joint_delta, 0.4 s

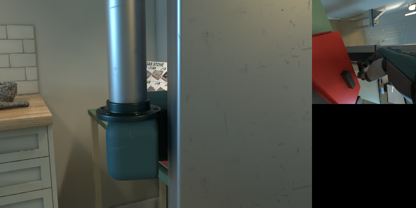R joints 16 55 93 85 130, 404 -79 103, -26 55 -79, -93 -38 5, 0, tips 15 37 124, 16 58 125, 7 45 63. Torso joints 728. Base. Camera -496 174 383, 98 -9 -19, -9 -100 -1

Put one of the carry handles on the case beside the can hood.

R499516492492501499t501510498i502490497m500500500 B500500500
